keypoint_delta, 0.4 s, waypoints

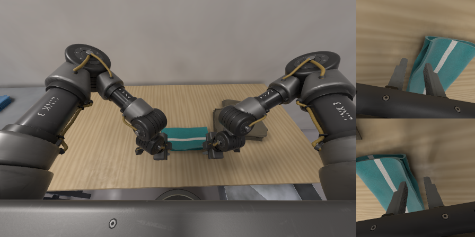R 134 568 249, -22 94 25, 3 26 -97, 31. L -56 567 244, 19 95 26, -3 -25 97, 31. Base. Head 0 52. Camera 1420, 0 79 62, 100 0 0

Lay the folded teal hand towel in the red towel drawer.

R510468525501511480503500458 L488468523501511481502501460 B500500500
